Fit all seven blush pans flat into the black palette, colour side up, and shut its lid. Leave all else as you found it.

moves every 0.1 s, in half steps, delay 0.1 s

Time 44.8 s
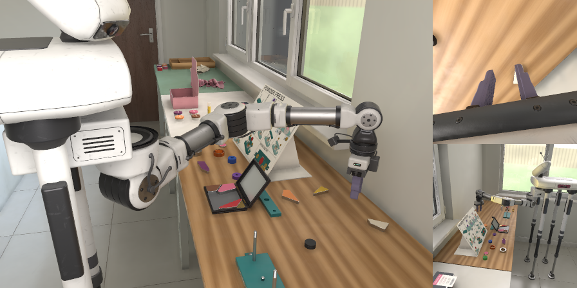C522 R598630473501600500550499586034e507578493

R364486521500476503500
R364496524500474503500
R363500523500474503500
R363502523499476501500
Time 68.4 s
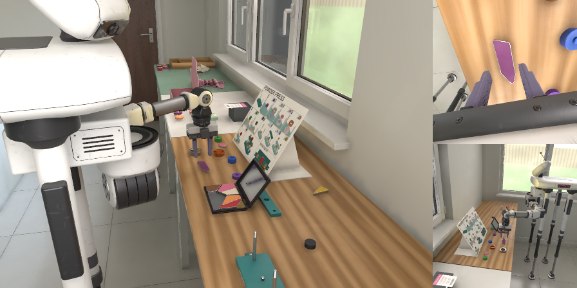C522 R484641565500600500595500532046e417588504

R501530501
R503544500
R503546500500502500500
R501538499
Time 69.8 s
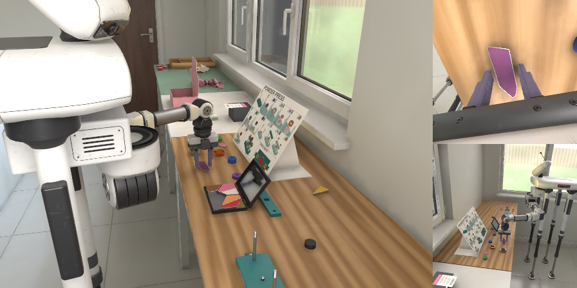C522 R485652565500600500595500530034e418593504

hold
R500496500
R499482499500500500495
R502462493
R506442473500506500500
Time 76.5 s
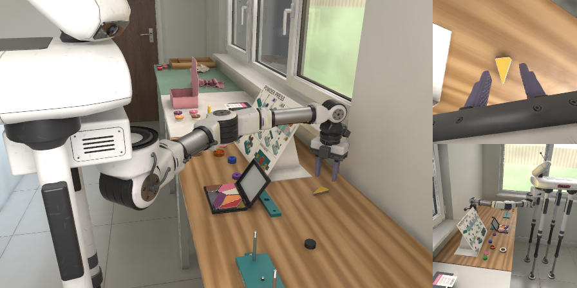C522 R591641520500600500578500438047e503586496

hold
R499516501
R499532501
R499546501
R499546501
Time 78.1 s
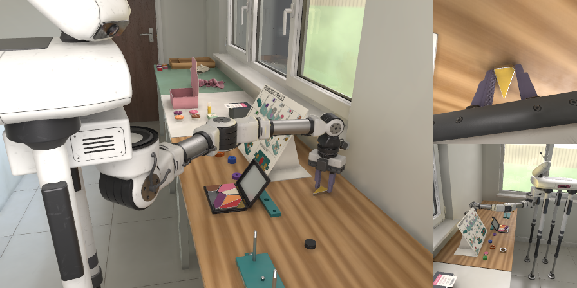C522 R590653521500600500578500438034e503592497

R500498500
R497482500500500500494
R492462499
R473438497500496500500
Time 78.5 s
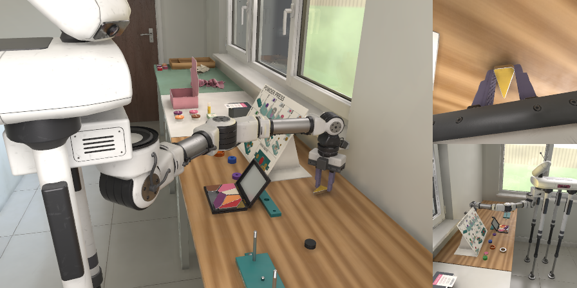C522 R590650521500600500578500438031e503591497

R454420496500490500500
R431408494500482500500
R415406492499474501500
R401410491499468501500
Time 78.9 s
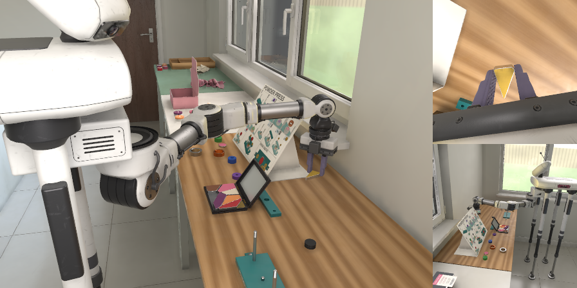C522 R580634520501600501583500445031e493583502

R392420489499466501500e399464531
R383436489499466501500e388476527
R376452487499466501500
R369472488497466503500
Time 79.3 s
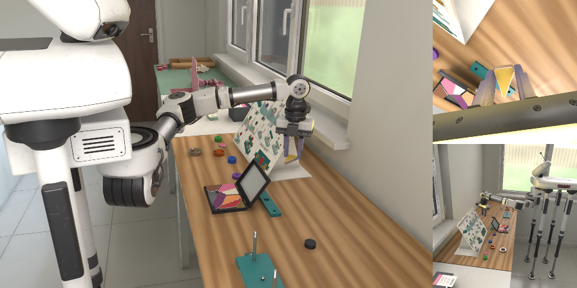C522 R558619517501600501594499466031e471576509

R366492487498466504500
R367514489500466503500
R369530488499466501500
R375550488499466501500
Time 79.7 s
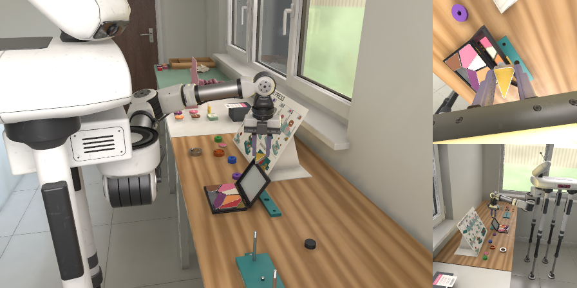C522 R531618514501600501599500489031e446574510

R383566489499466501500
R394580489499466501500
R403586493499470501500
R418582492499478501500
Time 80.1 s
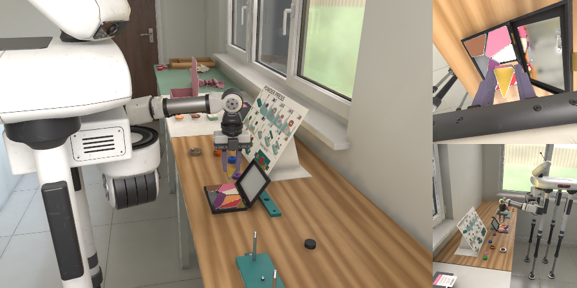C522 R508632511500600501599500512031e421581505

R435572493500486500500
R461554495
R480538499500498500500
R493520501
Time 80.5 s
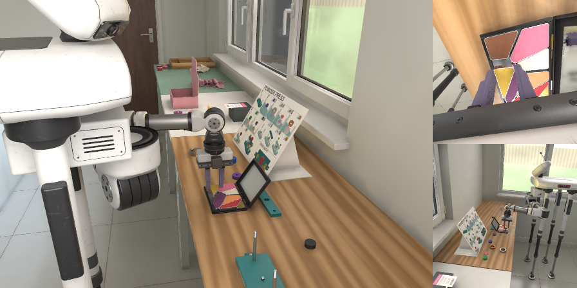C522 R497645510501600501598499521031e407589499

hold
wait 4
R500500500
R501502501500502500500
R501506501
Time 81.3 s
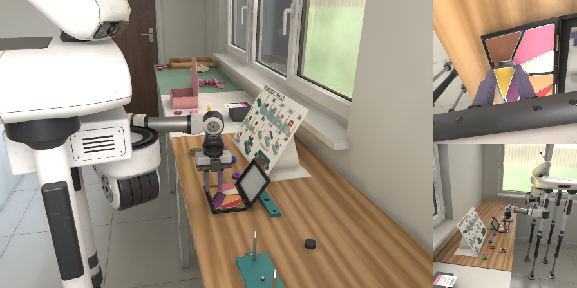C522 R496647510500600500598500521031e407590499

R500510500
R500512500
R500512500
R500508500
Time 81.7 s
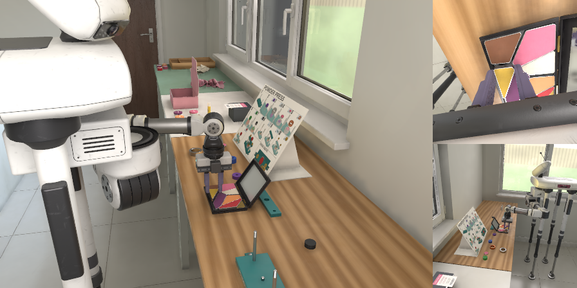C522 R497649510500600501598500520031e407591499

R500504500
hold
hold
R500500500500500500510
R500500500500500500506
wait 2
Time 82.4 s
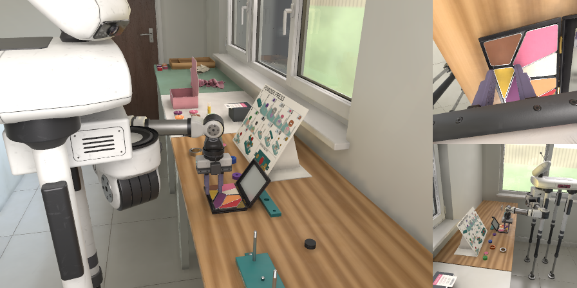C522 R497650510500600500598500520031e407591499

hold
hold
R501490499
R504470499
R516444500500500500463
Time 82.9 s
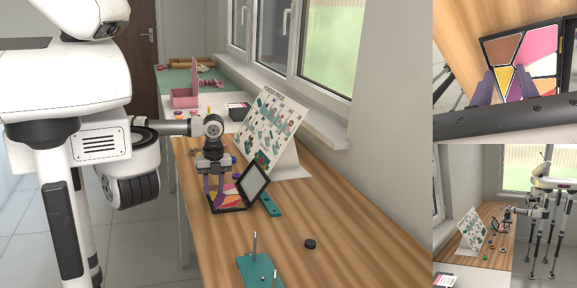C522 R497649510500600500598500520037e407591499

R534418502
R561406505
R589408507
R611428508
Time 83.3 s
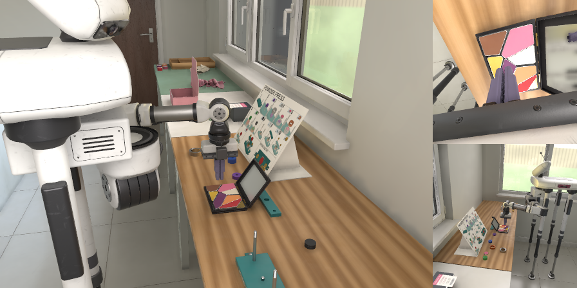C522 R501637511500600501598500520002e413583502

R628456509
R631480510
R619494507500498500500
R592500507
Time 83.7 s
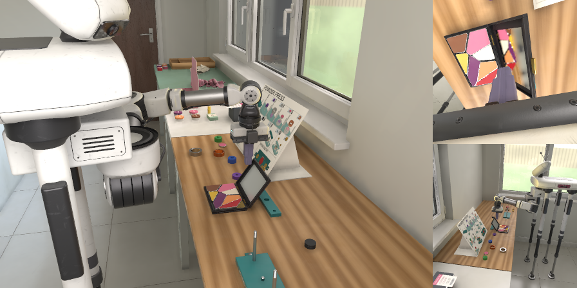C522 R528624513500600500598500520000e438576509

R563502505
R537502505
hold
hold
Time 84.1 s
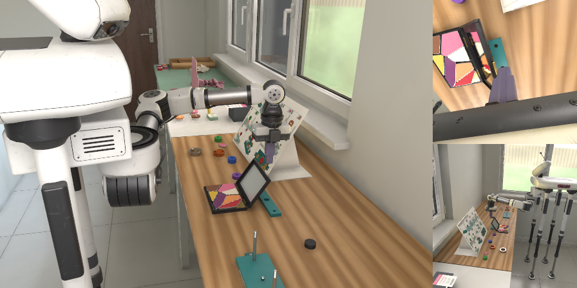C522 R542624514499600500598501521000e453575510

hold
R500500500
R501508501
R501522501
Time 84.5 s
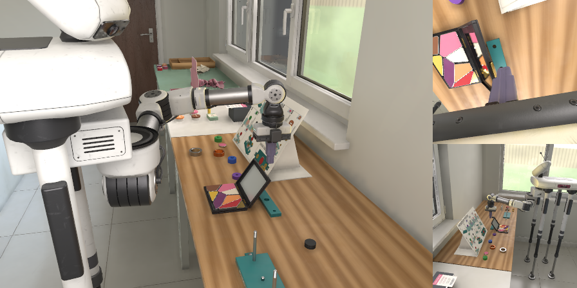C522 R542624515500600500598500521000e453575510

R497536503
R490540501
R478526496
R464500492e463510501
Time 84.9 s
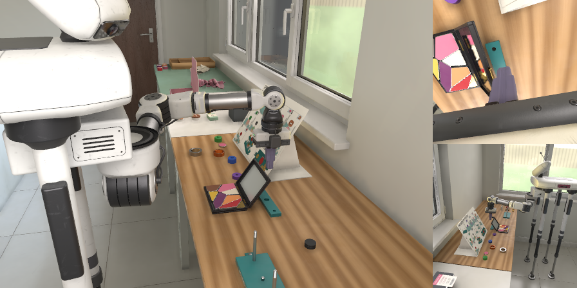C522 R542630515500600500598500521000e452578511

R447480488e446498497
R430474487e432492493
R417476485
R410484483
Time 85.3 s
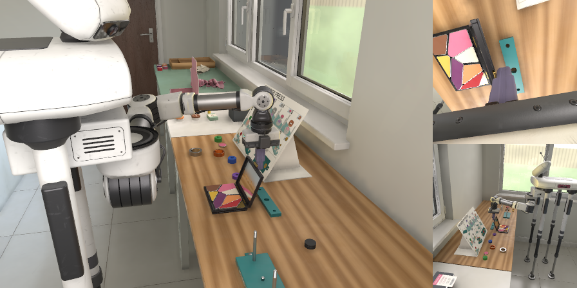C522 R532628513500600500598500521000e442578510

R409502482
R410518483
R416534483
R423548485
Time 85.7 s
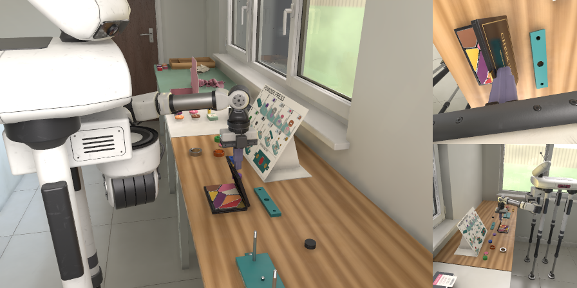C522 R516626509500600501598499521000e424579506

R433560487
R445568490
R462566493
R478556496
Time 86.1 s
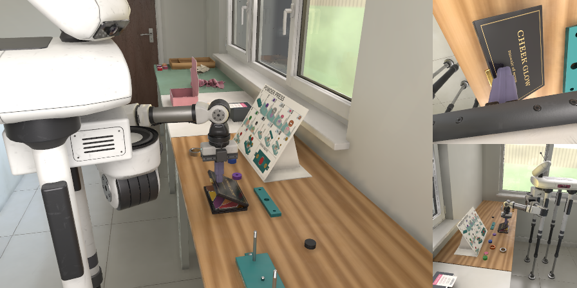C522 R500638506500600500598499521000e410585500

R487540498
R493524498
R497516500
R499512501
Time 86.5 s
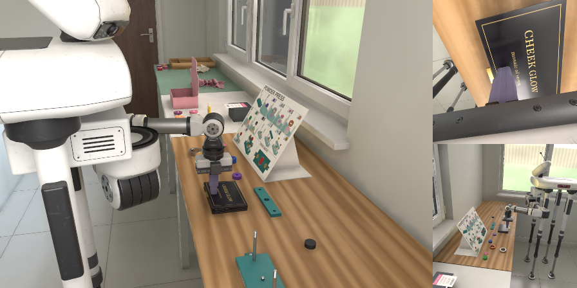C522 R497647505500600500598500521000e406590499

R499514501
R499516501
R499518501
R500518500
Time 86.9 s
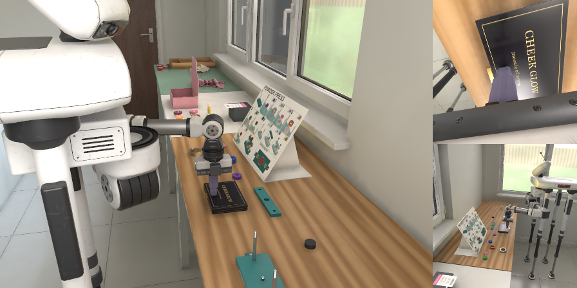C522 R496648505500600500598499521000e406590499

hold
hold
R500494500499498501540
R500468500499500501540
R499430499500500500540
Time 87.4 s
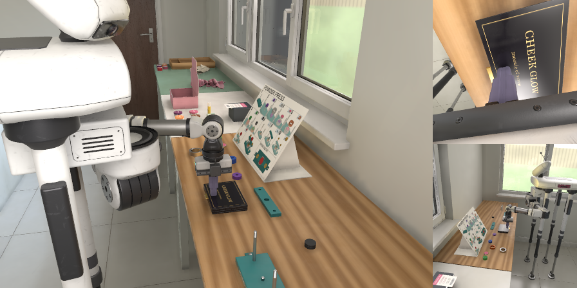C522 R496648505501600500598499521000e406590499

R498400494501500499540
R495388488500500500540
R491388481500500500540
R482408468500500500538
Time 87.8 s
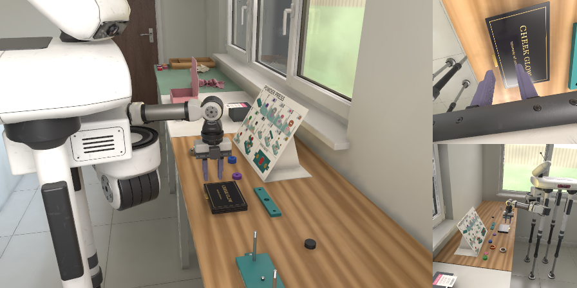C522 R496631504501600500598499521042e406581498

R479434458e480436472
R478466460e480448472
R483486469
R491500484499500501500
